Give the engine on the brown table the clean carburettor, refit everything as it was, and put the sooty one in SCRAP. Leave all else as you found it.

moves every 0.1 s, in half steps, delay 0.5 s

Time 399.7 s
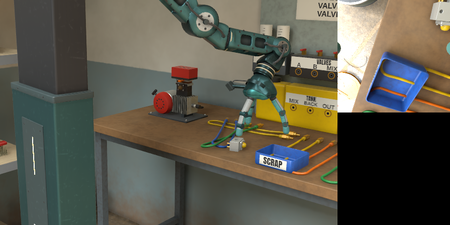C514 R568599602500600500575500566148t500416653i573542653m427542653e522520596

hold
R505496509503492498500t500506500i495497500m505497500
R514490520510480497500t500512500i490494500m510494500
R523480535518464494500i490494500m510494500
R531470549524448493500t500509500i491495500m509495500
R531464554523438492500t500506500i491495500m509495500
R528460553520436491500t500505500i491495500m509495500
R521458548517434490500t500505500i492495500m508495500
R516456544513432490500t500507500i497498500m503498500
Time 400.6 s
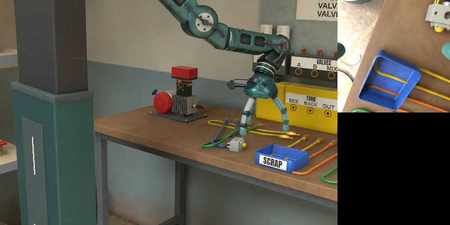C514 R570598605501600505569496573135t500424653i566538653m434538653e521521596

R511454535508432491500t500507500i497498500m503498500
R511450531506432490500t500511501i482489499m518489499
R509450525500432488500t500498500i499499500m501499500
R507450517496432489500t500500499
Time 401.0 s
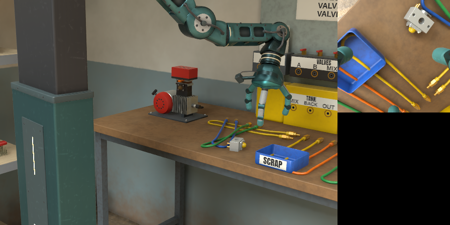C514 R576590616501598521530479593113t500433653i555532653m445532653e520521598

R504450511491434489500t500498499
R504448507489434488500
R505446501483434487500
R507442496479436484500
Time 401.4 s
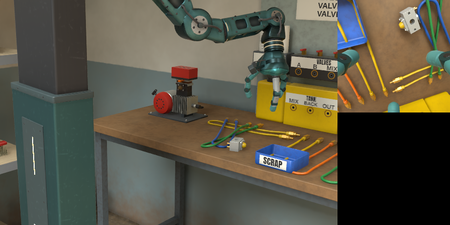C514 R579580624496596526481474595091t500442653i545526653m455526653e517523600

R508448493479444487500
R507460492482458489500
R505476493489476493500
R502490496495490499500
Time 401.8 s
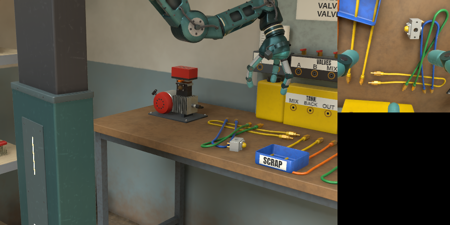C514 R580569625494598516437483576102t500440652i551529653m449529653e514524602

hold
R500500500500500500500
hold
hold
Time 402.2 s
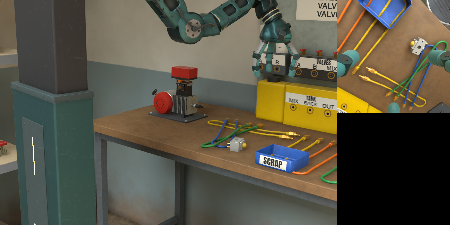C514 R581559624500600501413499549102t500440652i551530653m449530653e512525603

B501500503
B504500511
R501500502 B508500523
B512500534
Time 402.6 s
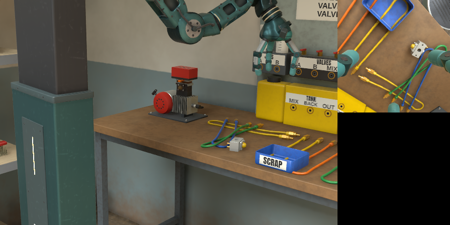C514 R582558623500600500412500547102t500440652i551530653m449530653e512525604

R501502506 B516501545
B520501555
R499500505 B523501562
B525502568
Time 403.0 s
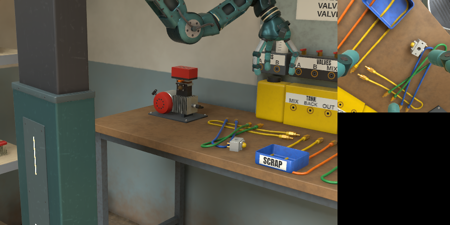C514 R581558626500600500411500545102t500440652i551530653m449530653e512526605

B526502575
B528502579
R498500501 B529502580
B530502582
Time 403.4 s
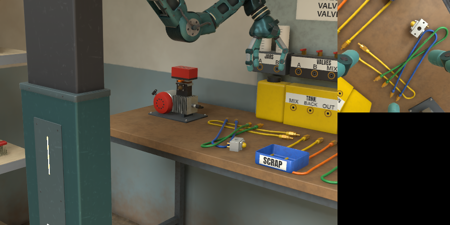C514 R577559649500600500405500533102t500440652i551530653m449530653e511526617

B529502580
B528502578
B526502574
B524502568
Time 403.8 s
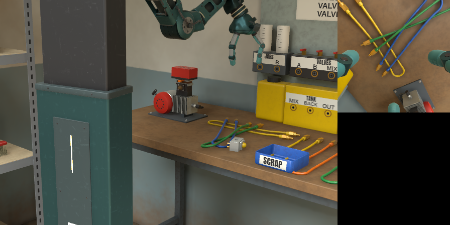C514 R563558684500600500401500511102t500440652i551530653m449530653e506525637

B522502559
B519501550
B515501541
B511501532
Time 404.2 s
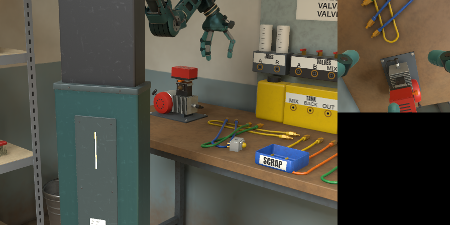C514 R540559716500600499401500488102t500440652i551530653m449530653e496525657

R502498496 B507501521
hold
R504498495
hold
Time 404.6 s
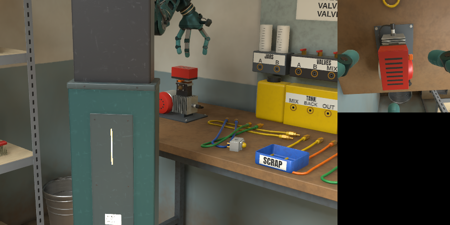C514 R519559736500600499404500471102t500440652i551530653m449530653e485525671

R502500499
hold
hold
hold
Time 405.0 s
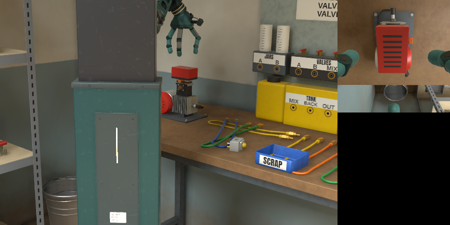C514 R513559741500600499406500466102t500440652i551530653m449530653e481525676

hold
hold
R503520501t500506500i496498500m504498500
R504542502
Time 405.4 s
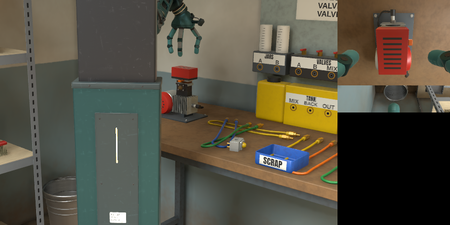C514 R513559740500600500406500466102t500440652i551530653m449530653e481526675

R501554502
R500550500t500503500i496498500m504498500
R500532500t500502500
Rt500499500i500500499m500500499
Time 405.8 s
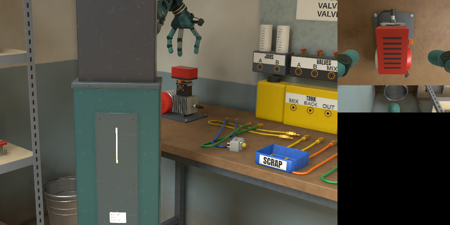C514 R513559740500600500406500466102t500440652i551530653m449530653e481526675

Rt500504500i495497500m505497500
Rt500501500i499499500m501499500
R500502500t500505500i494496500m506496500
R500516500i497498500m503498500
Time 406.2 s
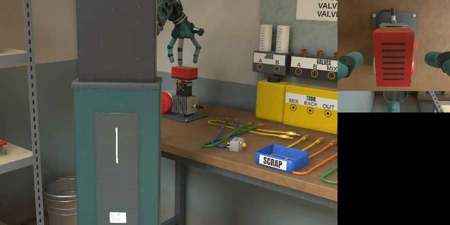C514 R514569741500600499406500466091t500447652i547527653m453527653e480527673

R500532500t500505500i496498500m504498500
R500540500t500505500i496497500m504497500
R500538500t500505500i496497500m504497500
R500524500t500505500i496497500m504497500
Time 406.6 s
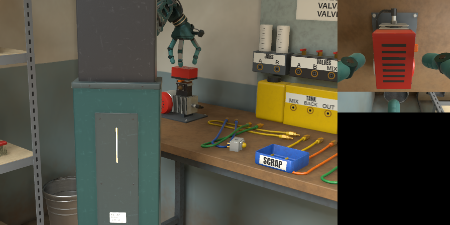C514 R514569741500600500406500466085t500449653i544525653m456525653e480527673

Rt500505500i496497500m504497500
Rt500505500i495497500m505497500
Rt500505500i500500499m501500500
Rt500505499i494496499m506496499
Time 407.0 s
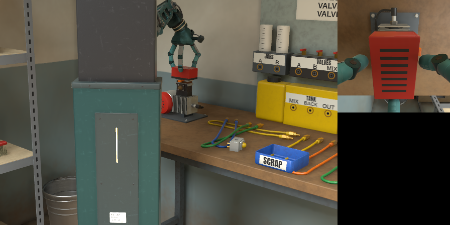C514 R514576741500600500406500466075t500454653i539523653m461523653e480528672

R500500500501500502500t500514496i482489494m518489494
Rt500522493i470483489m529483488
Rt500525491i468482486m531482486
Rt500524492i469482487
hold
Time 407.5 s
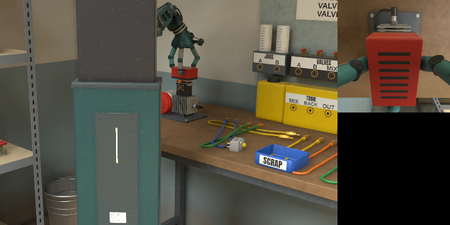C514 R514578741500600500406500466067t500459653i537521653m464521653e480528672

hold
hold
R501486497
R501472497
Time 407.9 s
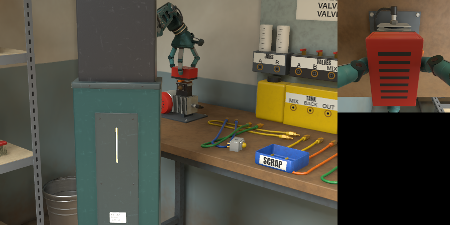C514 R514578741499600500406500466062t500461652i535520652m466520652e480528672

R500466500
R500466500
R500466500
R497466499
R486464499
R467466496500498500500
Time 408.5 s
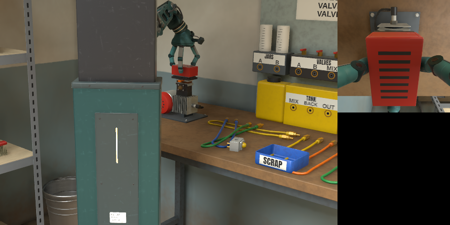C514 R514575741500600500406500466062t500461652i535520652m466519652e480528672

R438478489500494500500
R409494483499488498500
R392506481499484498500
R388514481500480500500m529484488
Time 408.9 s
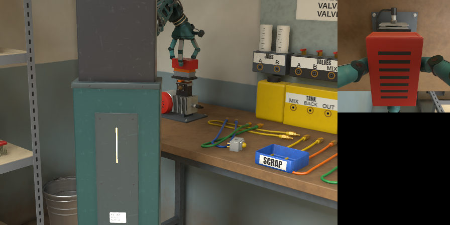C514 R514568741499600500406500466062t500461652i535520652m466519652e481527673

R391526482499478503500
R395538482498478501500
R402552482498478501500
R409564483498478501500
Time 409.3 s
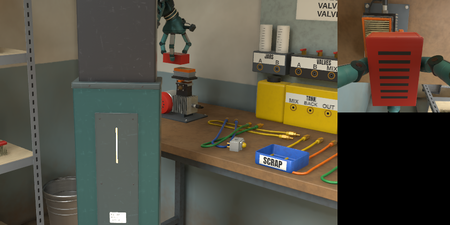C514 R502564739500600500407500462062t500461652i535520652m466519652e475530671

R423578487501478502500
R434588490501478502500
R448600490501478502500
R461606492501478502500
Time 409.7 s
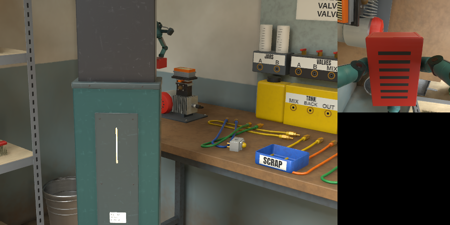C514 R479569735500600500414500449062t500461652i535520652m466519652e466534664

R475610496501480502500
R485608497501484502500
R493596500501490502500
R498580501
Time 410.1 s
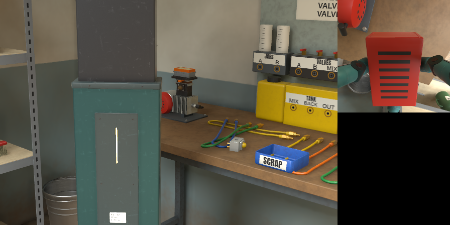C514 R462585732500600500423500436062t500461652i535520652m466519652e460538657

R501556502502498499500
R502536499502500499500
R500516500
Rm529485488
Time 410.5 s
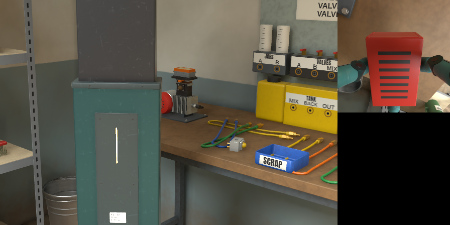C514 R456607730500600499433499425062t500461652i535520652m466519652e459539654

Rm529485488
Ri470482487m529485488
Rt500518494i477486491m523488492
Rt500506498i492495498m508496498
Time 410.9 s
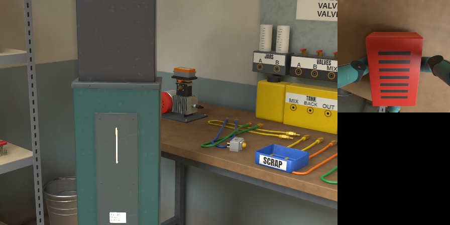C514 R455620730500600500435500424062t500461652i535520652m466519652e458537658

R502498499t500499500i500500501m499500500
Rt500499500i501501500
R500498500t500499500i501501500m499501500
R500488500t500498500i501501500m498501500
R500474500t500497500i502501500m497502500
R501464502t500497500i503502500
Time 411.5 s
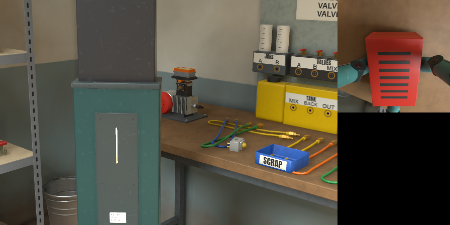C514 R455621731500600500435500424063t500461652i535520652m466520652e458537658

R500456500i502501500
R502440499500502500500
R505422501500504500500
R511408503500510500500
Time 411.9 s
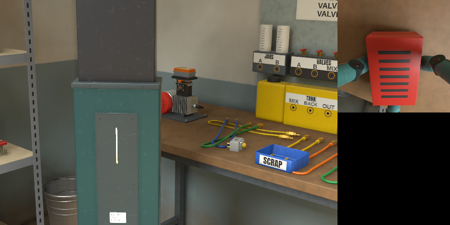C514 R455620730500600500435500424068t500458652i537522653m464521652e458537658

R521400504498516501500m499501500
R531400505498520501500
R543404510499520498500
R557412511499522498500
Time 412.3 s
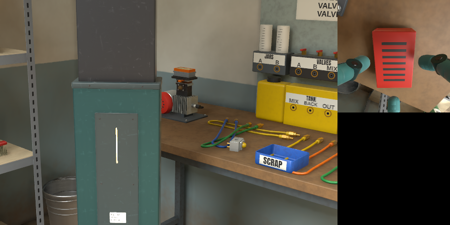C514 R456610730500600501434500424073t500456652i540523653m462522652e459539654

R570422513497522499500
R582434515498522501500
R591446517500522500500
R598462518499522498500
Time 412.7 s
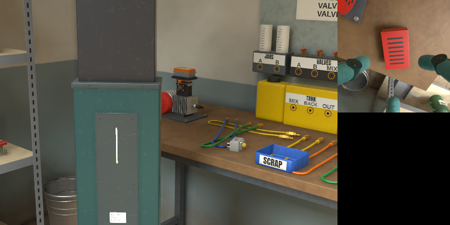C514 R459590731499600501427500431073t500455652i540523653m461522652e460539654

R601474518499522498500
R603484519500522500500
R603490519500522500500
R598496518499516498500
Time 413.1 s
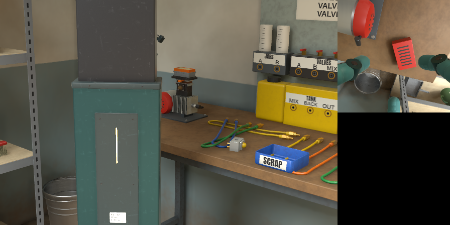C514 R473573734499600500417500444074t500455652i540523653m461523652e464536661

R585504516499510498500
R557516511502506499500
R531526505
R510520501
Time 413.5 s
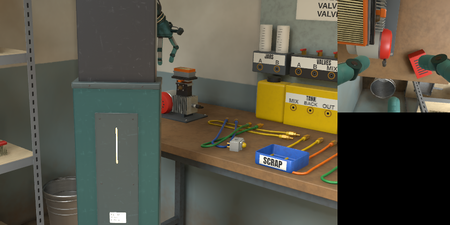C514 R492567737499600500410500456074t500455652i540523653m461523652e472532668

hold
hold
hold
R501518502t500502500i497499500m502499500
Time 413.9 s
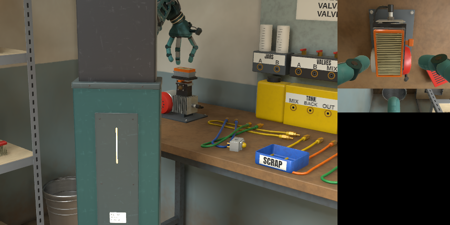C514 R512568741499600500406499466074t500455652i540523653m461523652e480527673

R501536502t500505500i496497500m504498500
R500546500
R500542500t500504500i495497500m504498500
R500526500t500504500i495497500m504498500
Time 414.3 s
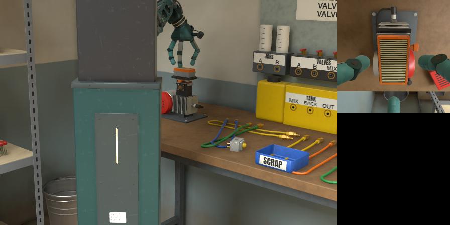C514 R513571741500600500406500466074t500455652i540523653m461523652e480528673

Rt500504500m504498500
Rt500504500i495497500m504498500
Rt500504500i495497500m504498500
Rt500504501i495497500m504498501
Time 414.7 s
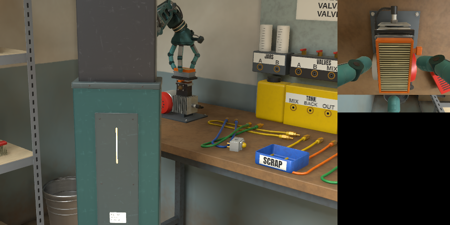C514 R513577741500600500406500466067t500459652i536521653m464521652e480528672

Rt500499500i500500499m504498500
Rt500501500i498499499m501500500
Rt500504498i494496498m504498498
Rt500509497i489494497m507496497
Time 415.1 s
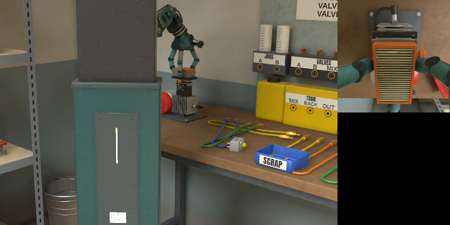C514 R513580741500600500406500466057t500464652i532518653m468519652e480528672

R499500498t500510497i487492496m510494497
Ri488493496
R500500500
R500496500i489493496
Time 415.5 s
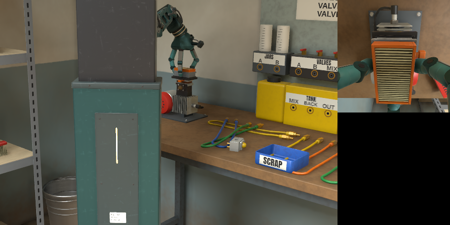C514 R513580741500600500406500466054t500464653i530517652m471517653e480528672

R500478500i489493496
R501460497i489493496
R499454487
R497462467499502498500
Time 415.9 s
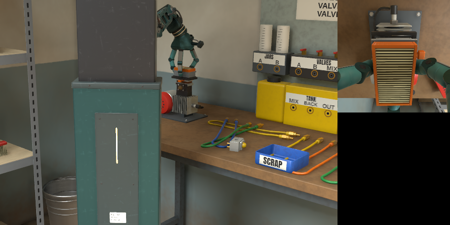C514 R513580741500600500406500466048t500467652i528516652m473516651e480529671

R496478437497504499500
R497494414498506501500
R495508399500506500500i489492496
R495516395500508500500i489492496
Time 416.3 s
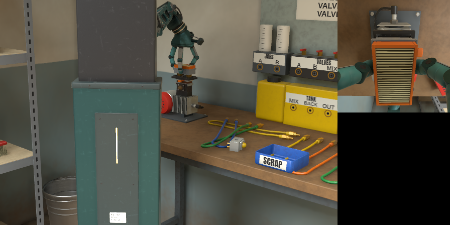C514 R513576741500600501406500466048t500467652i528516652m473516652e480528672

R496526396498510501500i489492496
R496536401498510501500i489492496
R496548408498510501500i489492496
R495560415498510501500i489492496
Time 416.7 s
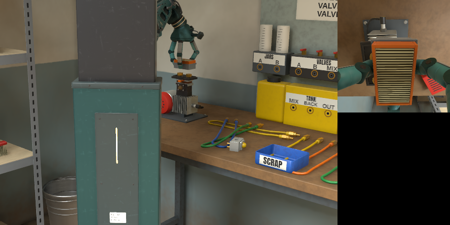C514 R513571730500600500405500469048t500467652i528516652m473516652e479534664

R497572426500508500500i489492496
R497582435499508498500i490492496
R496592449497510499500i490491496
R496598461500510500500i490491496m507496497
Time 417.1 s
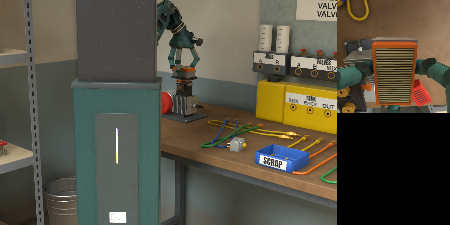C514 R512576708500600501403500475048t500467652i528516652m473516652e475542645

R498600473500508500500i490491496
R499600482500506500500i490491496
R499588491i490491496
R500572496i490491496
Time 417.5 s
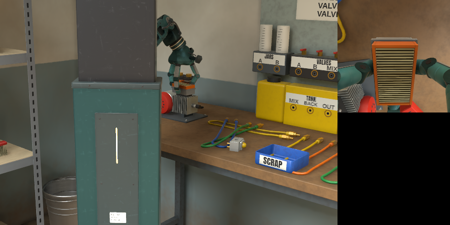C514 R511590692500600500402500481048t500467652i528516652m473516652e469545628

R501548497i490491496
R500530500i490491496m507497498
R500512500i490491496
Ri490491496
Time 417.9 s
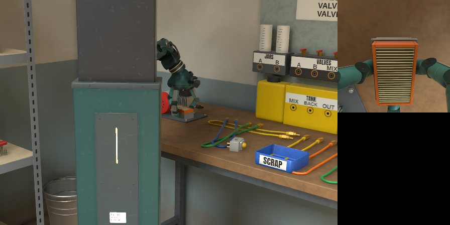C514 R511611685499600500401499487048t500467652i528516652m473515651e467545623

Ri490491496m507497498
R500500500i490491496
Rt500506499i492493497m505498499
Rt500502499i497498499m502499499
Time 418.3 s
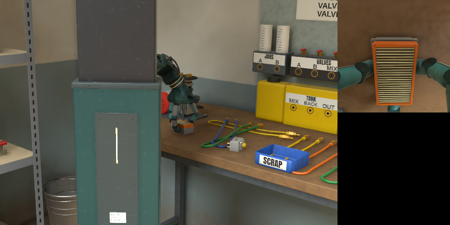C514 R511623685499600500401499488048t500467652i528516652m473515651e468545625

R500500500t500499500i501500500m499500500
Rt500499500i501501500
Rt500498500i501501500m498501500
Rt500498500i502501500m498501500
Rt500494500i506503500m494503500
